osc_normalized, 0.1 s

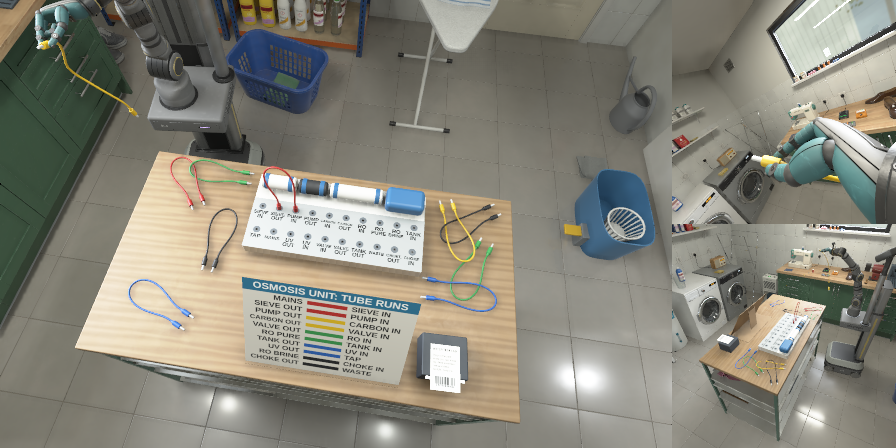R 496 3 559, 97 0 -24, 0 -100 0, 3, tips 16 28 105, 16 49 107, 6 38 53. Base. Camera 1223 634 1191, -45 0 -89, -3 100 2

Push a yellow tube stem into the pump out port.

[0.000, 0.000, 0.000, 0.000, 0.000, 0.000, 1.00, 0.000, 0.000, 0.000, 0.000, 0.000, 0.000, 0.000, 0.000, 0.000, -0.001, 0.065, -0.045]
